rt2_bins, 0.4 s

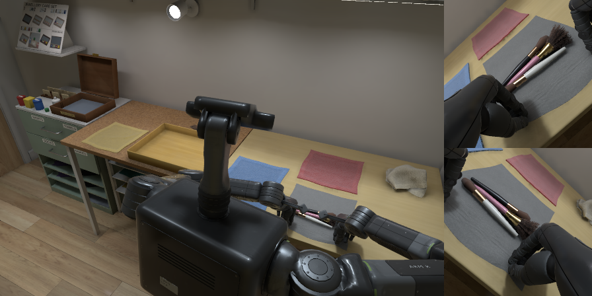R 484 -210 766, -2 6 -100, 96 28 0, 0, tips 15 38 125, 21 49 125, 4 54 125, -13 48 122, -28 53 109. L 466 -36 765, 0 -7 -100, -100 7 -1, 0, tips 15 -38 125, 21 -49 125, 4 -54 125, -12 -52 122, -28 -53 110. Base. Camera -337 -272 1602, 71 46 -54, 54 -84 -1

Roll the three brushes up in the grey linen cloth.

0 128 128 128 128 128 128 254 128 132 127 128 128 129 128 127 128 128 128 128 127 127 128 128 128 128 128 128 128 255 128 124 128 128 128 128 128 129 128 128 130 128 128 129 127 128 128 128
